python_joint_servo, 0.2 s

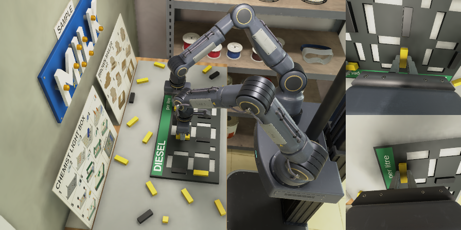R joints 4 47 20 84 -40 61 -56, 536 -141 928, 0 1 -100, -100 0 0, 19. L joints -28 48 -8 89 -16 52 33, 492 32 928, 1 -1 -100, 0 100 -1, 19. Torso joints 536. Base. Camera 452 813 2008, 7 -63 -77, -99 -11 1
right.servo_j([0.062, 0.814, 0.355, 1.475, -0.691, 1.073, -0.979])
right.gripper.move(0.019)
left.servo_j([-0.496, 0.830, -0.146, 1.552, -0.272, 0.906, 0.573])
left.gripper.move(0.019)
torso.move(0.536)
base.move(0.000, 0.000, 0.000)

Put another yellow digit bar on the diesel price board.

right.servo_j([0.062, 0.820, 0.351, 1.476, -0.697, 1.067, -0.979])
right.gripper.move(0.010)
left.servo_j([-0.495, 0.839, -0.149, 1.555, -0.271, 0.896, 0.580])
left.gripper.move(0.010)
